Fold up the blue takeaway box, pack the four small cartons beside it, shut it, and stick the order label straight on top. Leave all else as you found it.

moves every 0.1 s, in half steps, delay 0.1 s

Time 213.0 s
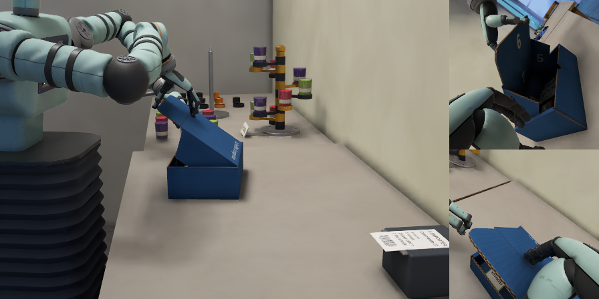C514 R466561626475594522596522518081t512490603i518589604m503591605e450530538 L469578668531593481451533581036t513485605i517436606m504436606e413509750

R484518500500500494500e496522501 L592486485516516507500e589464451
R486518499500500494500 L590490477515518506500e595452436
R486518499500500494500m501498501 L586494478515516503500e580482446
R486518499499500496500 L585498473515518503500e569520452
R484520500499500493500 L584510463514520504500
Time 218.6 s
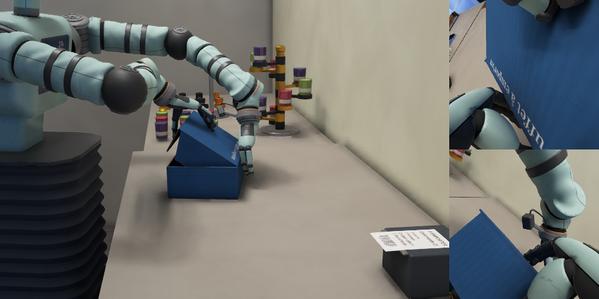C514 R478575625514597519597483517081t513491603i518588605m503589605e449535537 L514598620512597520508479598036t513485605i517437605m504436606e466522682

Rm500499500 Li501500500
Rt501503500i499499500
Rt501502499
hold
Rt500502500m501500500
Rt499502500 Li500499499
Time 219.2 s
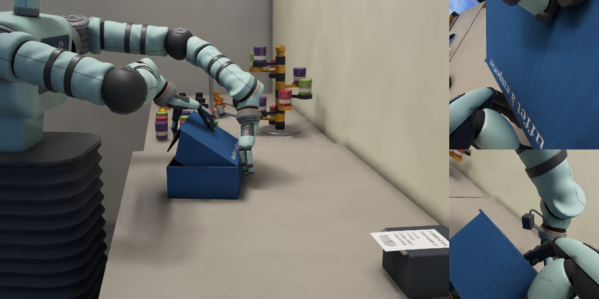C514 R478575625514597519597483517081t514493603i518587605m503589605e449535538 L514599620512597520508479598036t513485605i518437605m504436606e466522682

Ri500501500
hold
Rm500501500
Ri500501500
Rt499504503 Li500500501
Rt502516503
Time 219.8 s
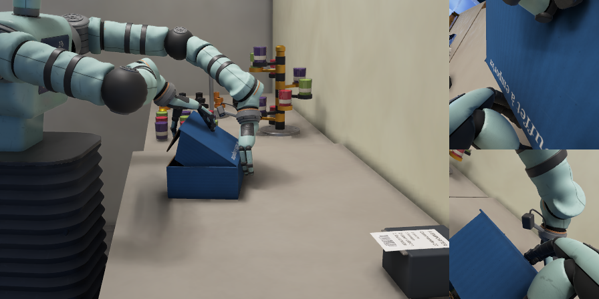C514 R478575625514597519597483517081t514492602i518589604m504590605e449535538 L514599620512597520508479598037t513485605i518436605m504436606e466522682

Rm499500500 Li500501501
hold
Rt501509500i500499500
Rt500506500
hold
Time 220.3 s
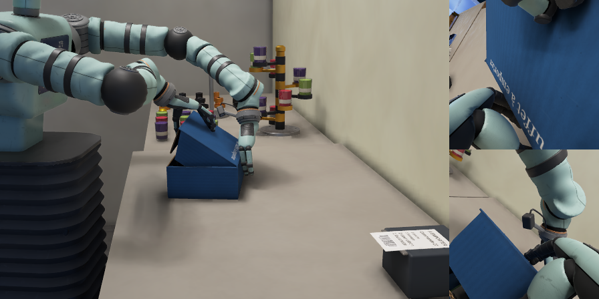C514 R478575625514597519597483517076t515501605i518588604m503590605e449535537 L514598619512597520508479598036t513485605i518436606m504436606e466522682

Rt500505500
Ri500501499
Rt499505500
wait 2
Rt500511500i500498501 Li501501499
Rt502522500
hold
Rt501518500i500497501
Rt499511500i500495502 Li500499500
